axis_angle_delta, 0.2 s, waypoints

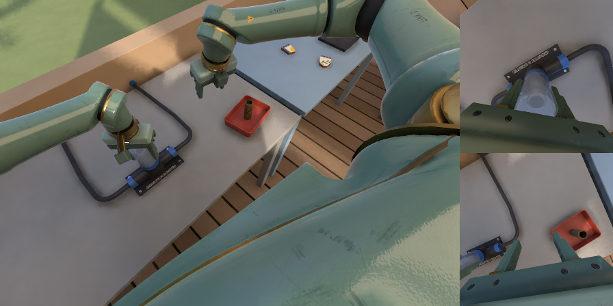R 520 -263 960, 33 -2 -95, -5 -100 0, 64. L 495 -2 863, -1 0 -100, 56 83 0, 55. Base. Camera 114 -39 1373, 40 -29 -87, -59 -81 0

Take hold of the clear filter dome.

right position: 0.0 0.0 0.0
left position: 0.0 -0.1 0.0; rotation: -0.02 0.00 -1.00 28.5; gripper: 4.5
